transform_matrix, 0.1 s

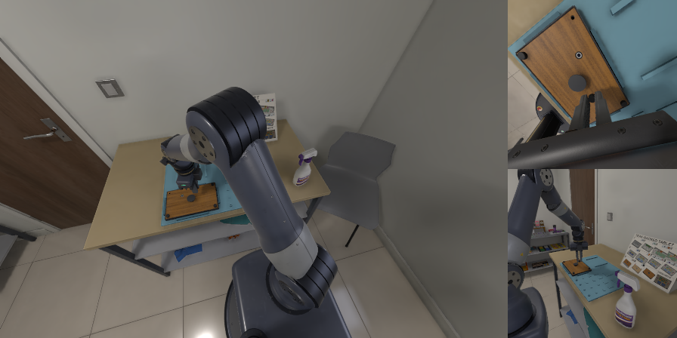R 452 268 73, -1 -1 -100, 96 -27 -1, 12. Base. Camera 15 135 675, 61 -16 -77, -25 -97 0
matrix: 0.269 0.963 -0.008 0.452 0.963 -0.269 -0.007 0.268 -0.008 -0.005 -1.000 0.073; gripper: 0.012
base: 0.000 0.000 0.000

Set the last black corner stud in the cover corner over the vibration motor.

matrix: 0.269 0.963 -0.004 0.468 0.963 -0.269 -0.001 0.315 -0.002 -0.004 -1.000 0.070; gripper: 0.006
